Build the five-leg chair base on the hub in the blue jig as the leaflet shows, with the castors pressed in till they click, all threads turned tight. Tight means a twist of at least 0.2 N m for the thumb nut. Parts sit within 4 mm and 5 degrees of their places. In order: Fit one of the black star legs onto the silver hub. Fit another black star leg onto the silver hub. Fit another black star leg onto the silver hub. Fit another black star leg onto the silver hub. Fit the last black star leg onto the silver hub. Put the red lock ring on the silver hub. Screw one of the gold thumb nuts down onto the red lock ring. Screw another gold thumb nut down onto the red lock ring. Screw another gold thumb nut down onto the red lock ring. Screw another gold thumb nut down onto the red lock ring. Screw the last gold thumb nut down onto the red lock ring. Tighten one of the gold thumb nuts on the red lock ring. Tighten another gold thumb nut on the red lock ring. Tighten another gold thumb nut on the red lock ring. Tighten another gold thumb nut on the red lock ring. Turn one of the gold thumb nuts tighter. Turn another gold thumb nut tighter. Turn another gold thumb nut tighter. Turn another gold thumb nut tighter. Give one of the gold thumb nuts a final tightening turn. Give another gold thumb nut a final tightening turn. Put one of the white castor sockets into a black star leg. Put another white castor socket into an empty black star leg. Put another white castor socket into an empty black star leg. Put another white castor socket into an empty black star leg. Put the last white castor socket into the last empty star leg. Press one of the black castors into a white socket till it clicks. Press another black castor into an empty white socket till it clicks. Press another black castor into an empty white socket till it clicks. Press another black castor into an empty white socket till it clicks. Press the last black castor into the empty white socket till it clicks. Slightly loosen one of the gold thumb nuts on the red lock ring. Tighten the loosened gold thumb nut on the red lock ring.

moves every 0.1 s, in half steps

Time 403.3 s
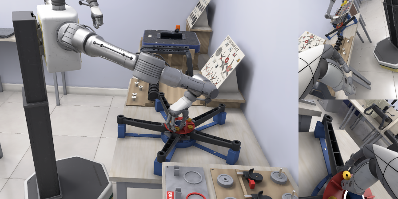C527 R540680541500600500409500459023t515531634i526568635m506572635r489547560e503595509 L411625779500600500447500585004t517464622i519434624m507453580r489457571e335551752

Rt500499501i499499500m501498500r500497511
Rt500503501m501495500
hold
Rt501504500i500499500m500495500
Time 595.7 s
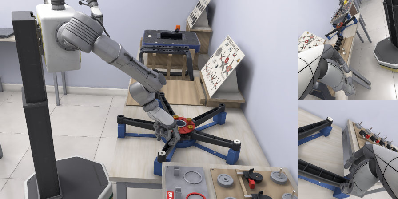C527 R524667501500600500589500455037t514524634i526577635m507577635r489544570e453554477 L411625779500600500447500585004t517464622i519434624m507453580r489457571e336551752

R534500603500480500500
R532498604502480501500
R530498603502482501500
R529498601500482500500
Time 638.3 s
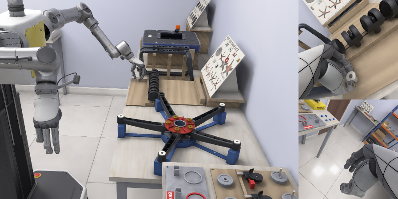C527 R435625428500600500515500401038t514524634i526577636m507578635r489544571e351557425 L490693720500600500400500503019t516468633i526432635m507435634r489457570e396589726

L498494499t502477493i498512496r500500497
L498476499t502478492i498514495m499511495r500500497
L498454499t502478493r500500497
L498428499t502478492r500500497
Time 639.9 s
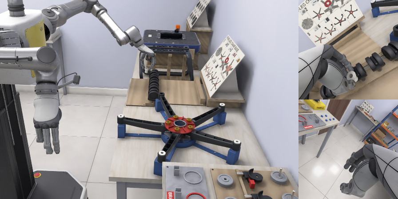C527 R435625428500600500515500401038t514524634i526577636m507578635r489544571e351557425 L505661681493600497400493503017t516467634i526433635m507435635r489453560e410572720

L538498398498500504500t502477492e576514462
L537500399497500505500t502477492e576516457
L537498399t502477492e572520455
L536498401496500503500t502477492e570518452
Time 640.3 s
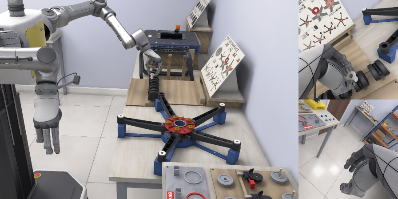C527 R435625428500600500515500401038t514524634i526577636m507578635r489544571e351557425 L513661659490599495401490503017t516467634i526433635m507435635r489453560e426575712

L536498401496500503500t502477492
L536498401497500505500t502477492
L535498403t502477492
L531496414496500503500t502477492
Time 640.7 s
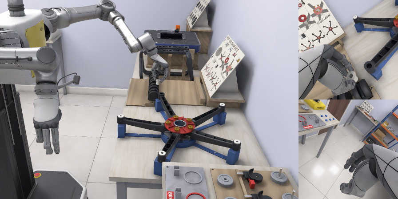C527 R435625428500600500515500401038t514524634i526577636m507578635r489544571e350557425 L522661637486599493401486503017t516467634i526433635m507435635r489453560e440579699

L525498429t502477492e546508450
Re505500498 L517502452t502477492
L508508473500500500500t502477492
L501508489t502477492
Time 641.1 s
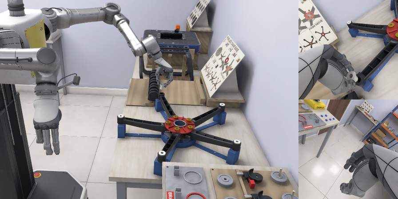C527 R435625428500600500515500401038t514524634i526577636m507578635r489544571e350557425 L526663625485598492401485504017t516467634i526433635m507435635r489453560e447581691

L501498498t502477492
Lt502477492
Lt502477492
Lt501477492
Lt501477492
L498498504t501477492
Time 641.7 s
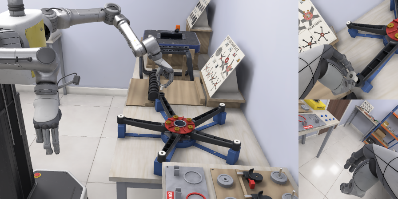C527 R435625428500600500515500401038t514524634i526577636m507578635r489544571e350557425 L526663625485599492401485504017t516467634i526433635m507435635r489453560e448581691

L497498505t501477492
Lt501477492
Lt501477492
Lt501477492
Lt501477492
L497504501t501477492
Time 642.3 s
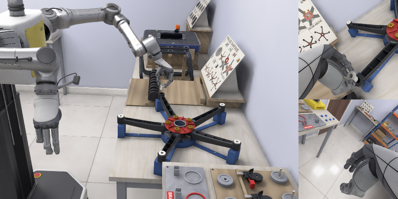C527 R435625428500600500515500401038t514524634i526577636m507578635r489544571e350557425 L526663625485599492401485504017t516467634i526433635m507435635r489453560e448581691

L496514503498500499500t501477492
L496520503t501477492
L495522502t501477492
L496518500t501477492
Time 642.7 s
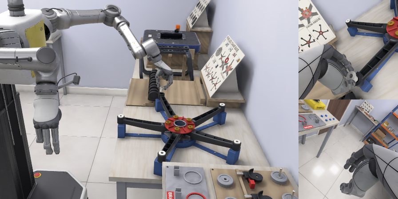C527 R435625428500600500515500401038t514524634i526577636m507578635r489544571e350557425 L526667625485599491401485504017t516467634i526433635m507435635r489453560e448584691

L497512501t501477492e507502492
L499506502t501477492m499509496e507498492
L501504503t501477492e502506496
Lt501477492e502504496
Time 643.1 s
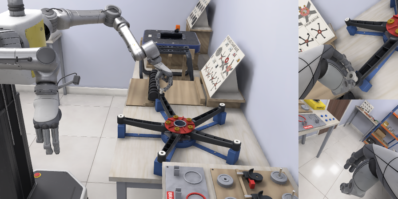C527 R435625428500600500515500401038t514524634i526577636m507578635r489544571e350557425 L526669625485599491401486504017t516467634i526433635m507435635r489453560e448585691

L500502504t501477492
L503500504t501477492
Lt501477492
L501500503t501477492
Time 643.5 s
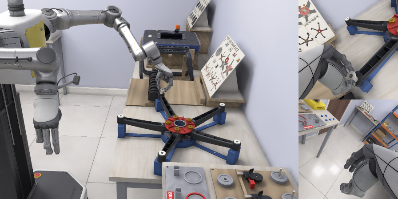C527 R435625428500600500515500401038t514524634i526577636m507578635r489544571e350557425 L526669626485598491401485504017t516467634i526433635m506435635r489453560e448585690

Lt501477492
L498502504t501477492
Lt501477492
Lt501477492
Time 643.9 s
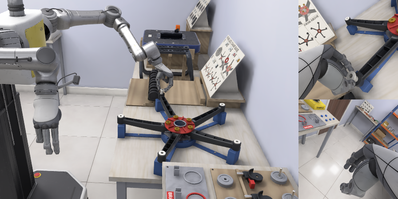C527 R435625428500600500515500401038t514524634i526577636m507578635r489544571e350557425 L527670626485598491401485504017t516467634i526433635m506435635r489453560e448585690

Lt501477492
Lt501477492
L497500501502500496500t501477492
L494502499506500489500t501477492
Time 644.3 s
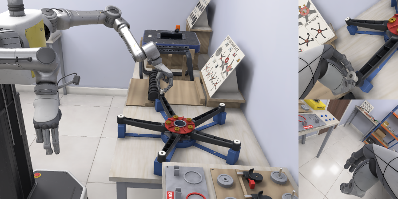C527 R435625428500600500515500401038t514524634i526577636m507578635r489544571e350557425 L527670626487599492401487504017t516467634i526433635m506435635r489453560e448585690

L492504498508500486500t501477492
L491508500508498486500t501477492m500509497
L490510497508500486500t501477492
L492508498507500488500t501477492
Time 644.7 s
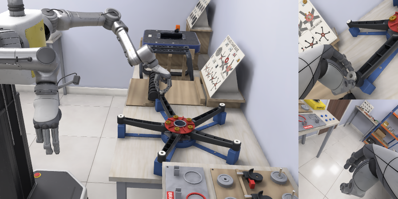C527 R435625428500600500515500401038t514524634i526577636m507578635r489544571e350557425 L525672625497600499400497503017t516467634i526433635m507435635r489453560e447589691

L494506499505500491500t501477492m499509496
L496504500t501477492
L497502501t501477492
Lt501477492
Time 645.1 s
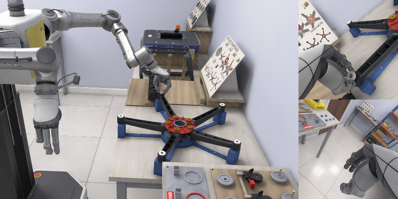C527 R435625428500600500515500401038t514524634i526577636m507578635r489544571e350557425 L525673625500600500400500503017t516467634i526433635m506435635r489453560e447591692

Lt501477492
Lt501477492
Lt501477492
Lt501477492
Lt500488497i499507498m500505498
Lt500501500i500501500m500501500
Li500499500m500499500
L498496504
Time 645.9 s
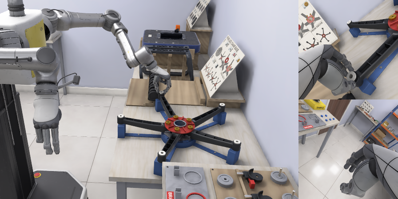C527 R435625428500600500515500401038t514524634i526577636m507578635r489544571e350557425 L525673625500600500400500503020t515470634i526432635m506435635r489453560e447591692

Lt500499500i500498500m500499500
Lt500500499m500499500
L497498501t499504500i500495500m500495500
L497496501t499509500i500492500m500487499r500502505
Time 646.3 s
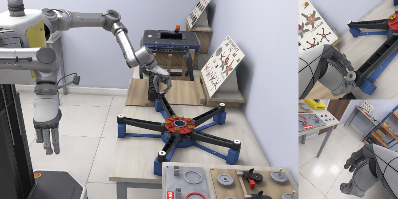C527 R435625428500600500515500401038t514524634i526577636m507578635r489544571e350557425 L525672625500600500400500503024t515471633i526429635m506432635r489453560e447591692

L497488501t499507501i499493500m500490500r500503507
L499474502t500503500r500503507
L499462502r500501506
L499454502t500499500m501500500
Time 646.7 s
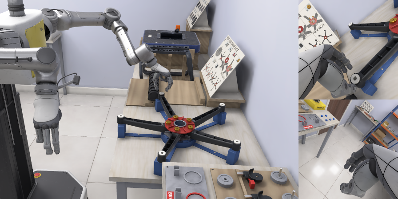C527 R435625428500600500515500401038t514524634i526577636m507578635r489544571e350557425 L525668625500600500400500503038t514477634i525422635m506422635r489457568e446588692

L497456501r500500503e503466499
L499464502
L496478503
L497490501
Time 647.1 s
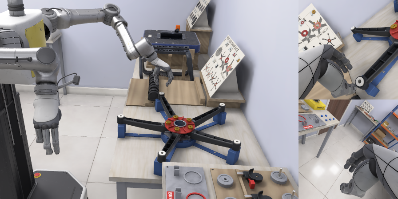C527 R435625428500600500515500401038t514524634i526577636m507578635r489544571e350557425 L525660625500600500400500503038t514476634i525422635m507422635r489457571e446583693

hold
hold
hold
Lt500501500i500498500m500501500
Lt499508501i499490502m499510494
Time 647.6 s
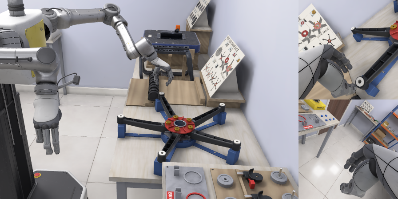C527 R435625428500600500515500401038t514524634i526577636m507578635r489544571e350557425 L525660625500600500400500503038t514477634i525421635m507423635r489457571e446582693

Lt497520502i496478502m498526475
Lt495528500i494475500m499527459
Lt496526497i494477497m501517459
Lt498515497i495486497m501506474
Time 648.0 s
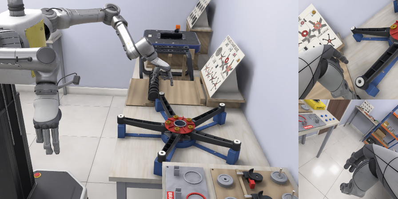C527 R435625428500600500515500401038t514524634i526577636m507578635r489544571e350557425 L525660625500600500400500503068t509506634i519392636m506452591r489457571e446582693

Lt499507498m500503489
Li498498499m501501493
hold
L497498514t501494501i499503501m500499496
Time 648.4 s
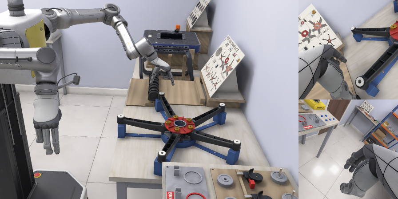C527 R435625428500600500515500401038t514524634i526577636m507578635r489544571e350557425 L525660625500600500400500503073t509510633i517388634m507453581r489457571e446582693

L495498534t502490501i500506501
L491498557499500497500t502488501i500509501
L490498581498500495500t501494500i500510500
L488498596t501497500i500505500
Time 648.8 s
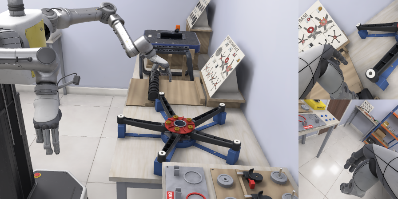C527 R435625428500600500515500401038t514524634i526577636m507578635r489544571e350557425 L524660638502600500400502503056t511498634i516399635m506453580r489457571e440582700

L486498604499500497500t500500499e447484551
L488498605500500496500t500492500i500507501m500500499r500500499e448482544
L488500605500500496500t500499500i500502500m500501500r500500501
L488500605500500496500t500494500i500505500r500500499
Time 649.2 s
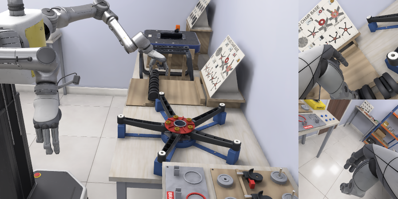C527 R435625428500600500515500401038t514524634i526577636m507578635r489544571e350557425 L521660661505600500400505503050t511494634i516404636m506453580r489457571e428579710

L486498604498500495500t500502500i500498499m500500501r500500501
L486498604
L486500604500500496500i500498500
L488498605500500496500e459484521
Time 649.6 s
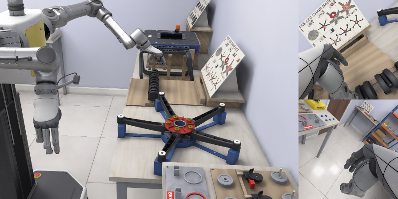C527 R435625428500600500515500401038t514524634i526577636m507578635r489544571e350557425 L519660683508600499400508503052t511495634i516402635m506453581r489457572e416577718

L488498605500500496500e466484516
L487498602500500496500e470486513
L487498602500500496500
L487502602500500496500
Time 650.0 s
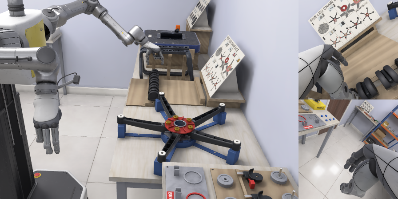C527 R435625428500600500515500401038t514524634i526577636m507578635r489544571e350557425 L517660705511599499401511504052t511495634i516402636m506453581r489457572e409573721

L487508598500498496500
L489522583500498496500
L491538557
L496546532
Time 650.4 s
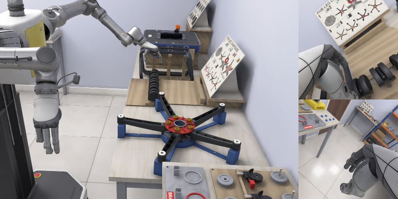C527 R435625428500600500515500401038t514524634i526577636m507578635r489544571e350557425 L515667721513599499401513503052t511496634i516402636m506453581r489457572e407575722

L498538512
L498524504
hold
hold
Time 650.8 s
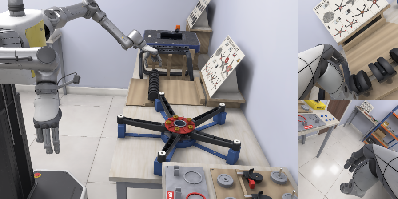C527 R435625428500600500515500401038t514524634i526577636m507578635r489544571e350557425 L515671722513599499401513503052t511496634i516402636m506453581r489457572e408580722

hold
hold
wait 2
L499498497
hold
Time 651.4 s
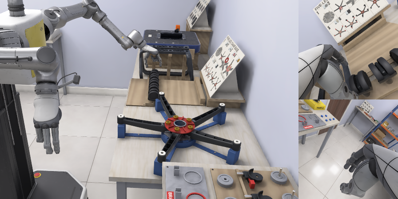C527 R435625428500600500515500401038t514524634i526577636m507578635r489544571e350557425 L515671722513599499401513503052t511496634i516402636m506453581r489457572e408580722

hold
hold
L498506499498508499500
L497516501498514499500
L499526502501518498500
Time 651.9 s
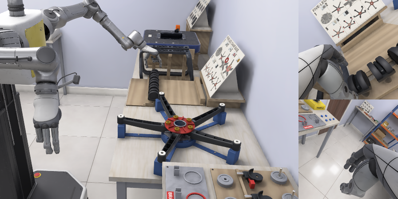C527 R435625428500600500515500401038t514524634i526577636m507578635r489544571e350557425 L515673722514599498401514508052t511496634i516402636m506453581r489457572e410580721

L499534502501518498500
L497540501500512500500
L496544500
L496538500
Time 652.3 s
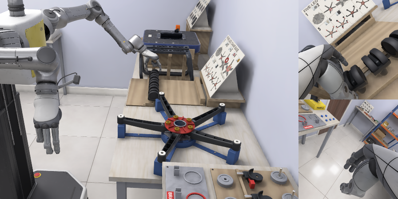C527 R435625428500600500515500401038t514524634i526577636m507578635r489544571e350557425 L515682722514599497402514517052t511496634i516402636m506453581r489457572e414584719

L497530501
L498516499501500498500
hold
hold
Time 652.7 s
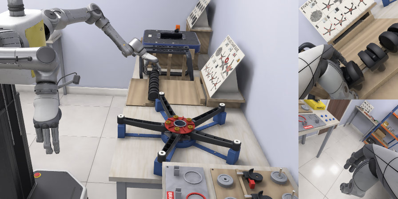C527 R435625428500600500515500401038t514524634i526577636m507578635r489544571e350557425 L515686722514599497403514517052t511496634i516402636m506453580r489457572e414588719

hold
hold
Lt500499500i500501500
Lt501496500i500504500
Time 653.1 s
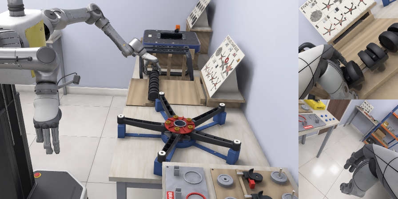C527 R435625428500600500515500401038t514524634i526577636m507578635r489544571e350557425 L515686722514599497403514517052t511495634i516402636m506453580r489457572e414588719

Li500505500
Lt501496500i500505500
Lt501496500i499500500
Lt501496500i500499500
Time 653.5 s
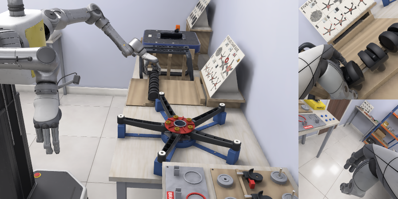C527 R435625428500600500515500401038t514524634i526577636m507578635r489544571e350557425 L515686722514599497403515517045t512491634i516406635m506453580r489457572e414588719

Lt501496500
Lt500497500
Lt501497500
hold
Lt501497500
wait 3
Lt500499500
hold
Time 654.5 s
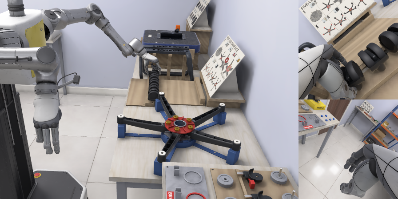C527 R435625428500600500515500401038t514524634i526577636m507578635r489544571e350557425 L515686722514599497403514517038t513483634i516405635m506453580r489457572e414588719

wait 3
Lt500501500i500503500r500500499
Lt500489499i500516500m500500498r500500498
Lt502474495i502530497m500500497r500500497
Lt503462489i504540491m500500497r500500497
Lt503465489m500500497r500500497
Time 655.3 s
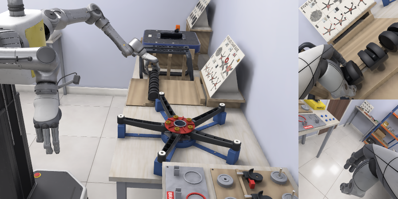C527 R435625428500600500515500401038t514524634i526577636m507578635r489544571e350557425 L515686722514599497402514517029t514479634i517416636m506453577r489457569e414588719

L500496500t504460487i504538488m500500497r500500497
L500478500t504460486m500500497r500500497
L498456499t504460486m501500497r500500497
L499426497t504459486m501500497r500499497
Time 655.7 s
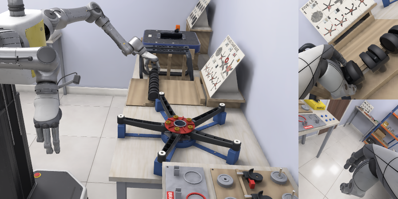C527 R435625428500600500515500401038t514524634i526577636m507578635r489544571e350557425 L515682722514599498402514517028t514479634i518416636m507453574r489457565e413585719

L499408497t504459486m500500497r500499497
L498398499t504460486i503538488m500500497r500499497
L496398498t504460486m500500497
L492404482499498502500t505460486m500499497r500499498
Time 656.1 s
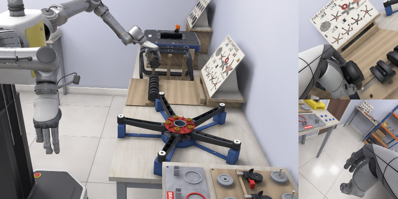C527 R435625428500600500515500401038t514524634i526577636m507578635r489544571e350557425 L516662722515599498403515517028t514478634i516416635m507453570r489455562e412567719

L487416461499496502500t505460485
L481446430501492503500t505460485m500499499r500498499
L474474406500488504500t504460485
L473492396500488504500t504460486
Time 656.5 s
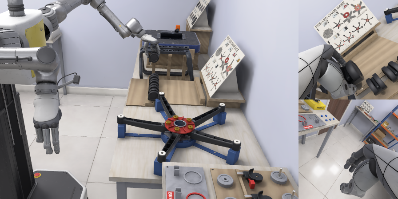C527 R435625428500600500515500401038t514524634i526577636m507578635r489544571e350557425 L512650708513599499401513511028t514478634i515416635m507452568r489453560e406559720

L474496394500488504500t504460486
L475496392498488504500t504460486e508504498
L475496392498488504500t504460486e520502493
L473498392501488503500t504460486e533500486
